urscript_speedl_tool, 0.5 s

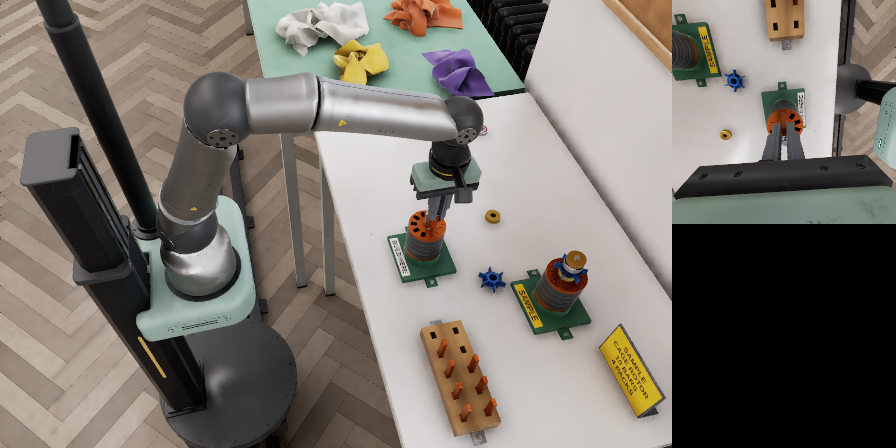R 188 790 643, 0 100 0, -98 0 -21, 7. Base. Camera 976, 0 79 61, 100 0 0

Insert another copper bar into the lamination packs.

speedl(in_tool([0.000, 0.000, 0.071, 0.00, 0.00, 0.00]), a=5)
rq_move(255)
set_base([0.000, 0.000, 0.000])
